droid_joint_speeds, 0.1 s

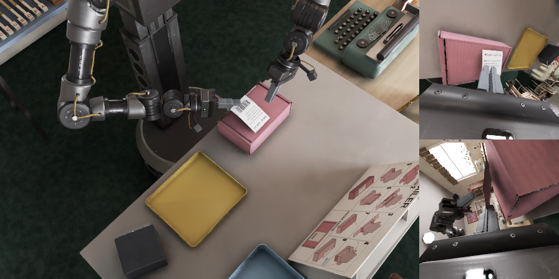R joints 5 41 -57 115 13 -4 -58, 437 -94 107, 69 71 -10, -14 -1 -99, 0. L joints 84 14 -99 90 -50 3 -13, 522 -31 152, -2 -50 -86, 4 -86 50, 4. Torso joints 866. Camera 969 -687 1270, -38 32 -87, 72 69 -6

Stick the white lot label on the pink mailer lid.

[-0.03, -0.10, -0.04, -0.19, 0.03, 0.14, -0.07, 1.00, -0.21, -0.32, -0.18, -0.53, 0.23, 0.03, -0.20, 0.94, 0.005]
